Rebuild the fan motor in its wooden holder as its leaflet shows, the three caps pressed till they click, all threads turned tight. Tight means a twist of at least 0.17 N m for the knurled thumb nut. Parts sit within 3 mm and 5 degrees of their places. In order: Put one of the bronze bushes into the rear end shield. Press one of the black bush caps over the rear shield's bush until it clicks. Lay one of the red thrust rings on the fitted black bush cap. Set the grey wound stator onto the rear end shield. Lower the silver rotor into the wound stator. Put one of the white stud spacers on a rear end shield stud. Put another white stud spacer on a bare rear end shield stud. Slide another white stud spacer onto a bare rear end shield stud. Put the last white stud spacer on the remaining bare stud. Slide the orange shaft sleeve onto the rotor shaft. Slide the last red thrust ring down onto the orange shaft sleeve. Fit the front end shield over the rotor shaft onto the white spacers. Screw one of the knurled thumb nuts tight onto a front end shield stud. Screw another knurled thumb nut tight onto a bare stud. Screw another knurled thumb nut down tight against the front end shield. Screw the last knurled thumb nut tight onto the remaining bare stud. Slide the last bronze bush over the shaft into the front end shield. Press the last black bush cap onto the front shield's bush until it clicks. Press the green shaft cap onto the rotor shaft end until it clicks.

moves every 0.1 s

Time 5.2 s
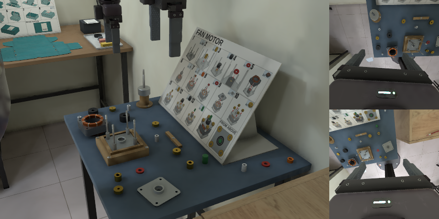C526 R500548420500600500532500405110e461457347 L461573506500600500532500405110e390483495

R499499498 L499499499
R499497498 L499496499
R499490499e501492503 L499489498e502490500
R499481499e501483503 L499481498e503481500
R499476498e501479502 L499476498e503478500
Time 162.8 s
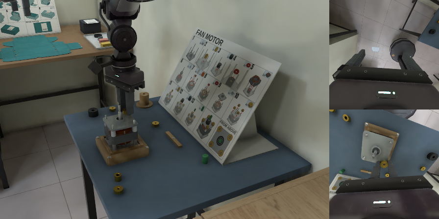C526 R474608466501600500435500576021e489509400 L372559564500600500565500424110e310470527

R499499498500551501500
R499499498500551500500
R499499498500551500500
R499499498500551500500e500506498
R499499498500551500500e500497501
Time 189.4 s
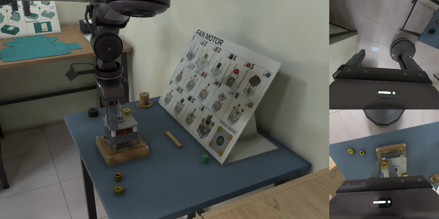C526 R467608446500600500475500597021e490511381 L372559564500600500565500424110e310469527

R501499499500553500500
R500499499500554500500
R500500498500554500500
R500500498500553500500e500502500
R500500498500553500500e500496504
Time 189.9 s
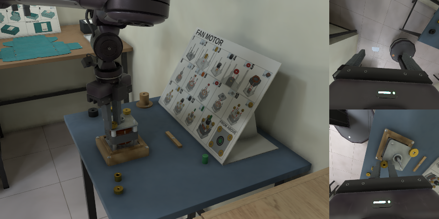C526 R467608446500600500570500572021e490514380 L372559564500600500565500424110e310469527

R500500498500553500500e501495502
R500500498500554500500
R500500498500554500500
R500500498500553500500e500497504
R499500498500553500500
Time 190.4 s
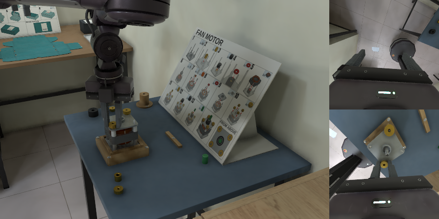C526 R467608446500600500598500478021e490513381 L372559564500600500565500424110e310469527

R499500498500554500500e500502501
R499500498500550500510
R499500498500531500506
hold
hold
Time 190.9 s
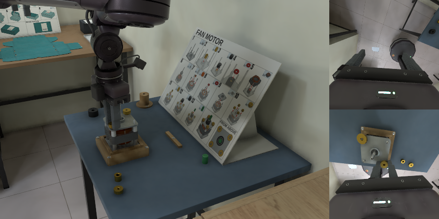C526 R467608446500600500562500421021e490515380 L373559564500600500565500424110e310469527

hold
hold
R500499499
hold
hold
R500499499500478500500
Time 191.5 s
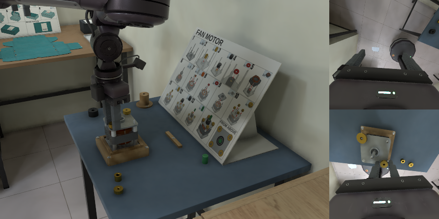C526 R467608445500600500565500424027e490515380 L372559564500600500565500424110e310469527

R500499499500455500500e501494502
R499500499500447500500
R499500499500447500500e501493503
R500499499500446500500
R500499499500446500500e501492503
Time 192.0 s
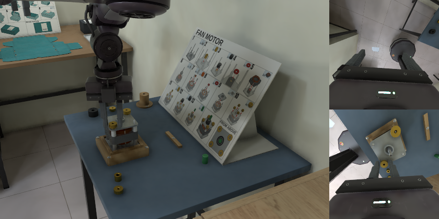C526 R467608446500600500599500515027e490512381 L372559564500600500565500424110e310469527

R499500499500447500500
R500499499500447500500
R500499498500447500500e500492505
R500500499500447500500
R500500499500446500500
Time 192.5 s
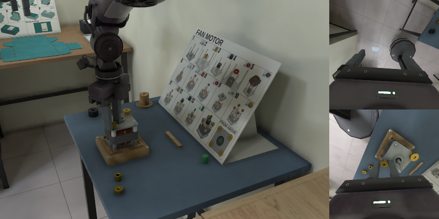C526 R467608446500600500539500592027e490508383 L372559564500600500565500424110e310469527

R499499499500446500500
R499499499500447500500e500492505
R500500498500447500500
R500500499500447500500e500492504
R500500498500446500500
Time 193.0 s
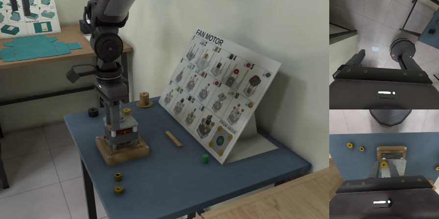C526 R467608445500600500442500582027e490504385 L372559564500600500565500424110e310469527

R500499499500446500500e500490504
R499499499500447500500
R499500499500447500500e500499502
R500500499500446500500
R500499498500446500500
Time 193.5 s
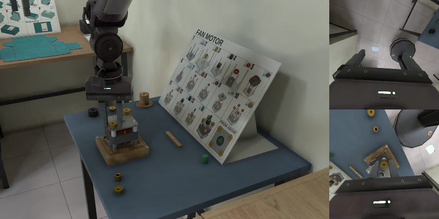C526 R467608446501600500400501493027e490501386 L372559564500600500565500424110e310469527

R500499498500447500500e500503500
R500500499500447500500
R500500499500447500500
R500499499500447500500e500501501
R499499498500450500500
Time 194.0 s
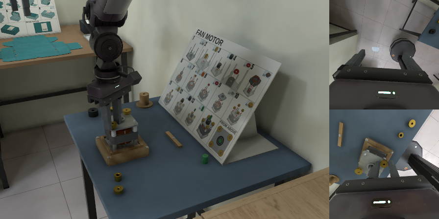C526 R467608446501600500453500412027e490501386 L372559564500600500565500424110e310469527

R500500498500469500500
R500500499500489500500
hold
R500499499500500500473
hold
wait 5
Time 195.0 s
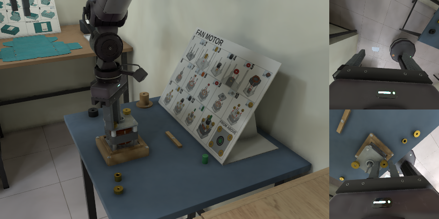C526 R467608445501600500470500405027e490501386 L372559564500600500565500424110e310469527

hold
hold
hold
R499500499500504500500
R499500499500523500500
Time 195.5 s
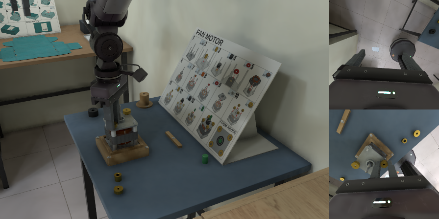C526 R467608446501600500468500405021e490501386 L372559564500600500565500424110e310469527

R499500499500543500500
R499500498501552500500
R499500498501553500500
R499500498500553500500
R499500499500554500500
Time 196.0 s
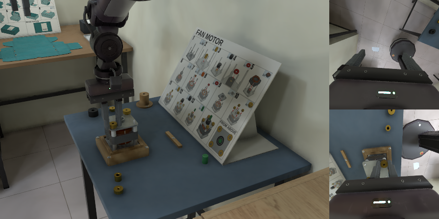C526 R467608446501600500405500469021e490506384 L372559564500600500565500424110e310469527

R499500499501554500500e500506498 Le502499501
R499500499501553500500
R499500498500553500500
R499500498500554500500
R499500498500554500500e501505498
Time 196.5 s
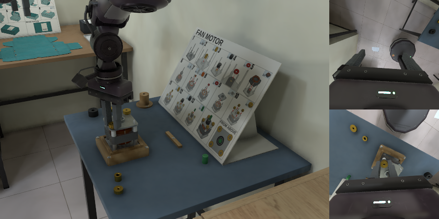C526 R467608446501600500424500565021e490510382 L373559564500600500565500424110e310469527

R499500498500553500500
R499500498500553500500
R499500499501554500500
R499500499501554500500e500505498
R499500499500553500500
